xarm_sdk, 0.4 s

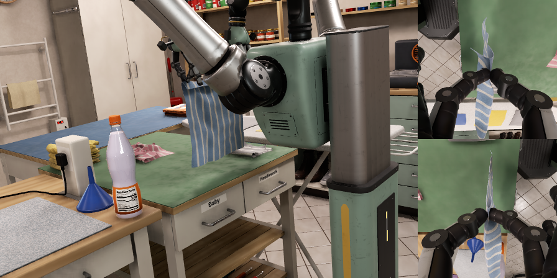R 398 -129 1200, 8 12 -99, -100 1 -8, 0, tips 0 -9 144, 23 78 145, 0 7 145, -23 78 145. L 398 111 1209, 7 -11 -99, 100 -1 7, 0, tips 0 12 146, 23 -78 145, 0 -3 148, -23 -87 141. Base. Camera -604 1096 1347, 67 -70 -24, -74 -67 -10
right.set_servo_cartesian([398.2, -128.5, 1199.8, -175.2, 6.7, -90.1])
right.set_gripper_position(0)
right.move_thumb(0.0, -9.1, 143.6)
right.move_index(23.0, 77.5, 145.1)
right.move_middle(0.0, 7.1, 145.2)
right.move_ring(-23.0, 77.5, 145.0)
left.set_servo_cartesian([397.9, 111.2, 1208.6, 175.7, 6.4, 88.8])
left.set_gripper_position(0)
left.move_thumb(0.0, 11.7, 145.6)
left.move_index(23.0, -78.0, 145.0)
left.move_middle(0.0, -3.1, 147.6)
left.move_ring(-23.0, -87.5, 141.0)
base.move(0.0, 0.0, 0.0)

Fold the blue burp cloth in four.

right.set_servo_cartesian([349.3, -129.1, 1190.4, -178.3, 6.0, -90.4])
right.move_thumb(0.0, -0.8, 139.9)
right.move_index(23.0, 77.2, 145.2)
right.move_middle(0.0, -6.1, 139.0)
right.move_ring(-23.0, 78.0, 145.3)
left.set_servo_cartesian([349.8, 111.7, 1199.8, 178.8, 5.5, 89.2])
left.set_gripper_position(3)
left.move_thumb(0.0, -1.1, 140.0)
left.move_index(23.0, -77.6, 145.2)
left.move_middle(0.0, 16.2, 137.3)
left.move_ring(-23.0, -87.4, 141.0)
base.move(-0.1, -0.2, 0.0)
